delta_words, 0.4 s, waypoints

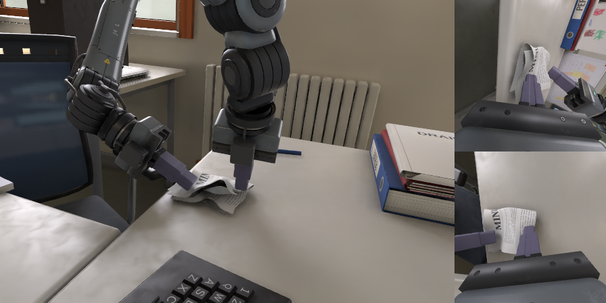R 44 249 516, 2 93 37, 98 5 -19, 0. L -50 269 540, 84 50 -22, 48 -87 -12, 0. Base. Camera 291, 3 36 93, 100 -7 0

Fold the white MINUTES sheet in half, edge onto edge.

R left 3 down 26 away 1 tipaway 0 open 15 L left 3 up 3 away 1 B500500500
